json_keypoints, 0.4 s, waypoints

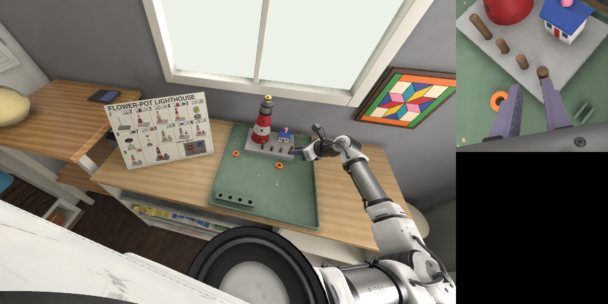R 808 -105 93, 36 56 -74, 84 -55 0, 23. Base. Camera 242 24 696, 60 20 -78, 32 -95 0
{"arm": {"points": [764.7, -172.3, 182.5, 790.1, -92.8, 93.6, 826.5, -116.5, 93.3]}, "base": [0.0, 0.0, 0.000]}

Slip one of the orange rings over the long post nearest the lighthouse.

{"arm": {"points": [719.2, -124.7, 181.2, 756.3, -49.7, 88.3, 801.1, -104.0, 89.0]}}
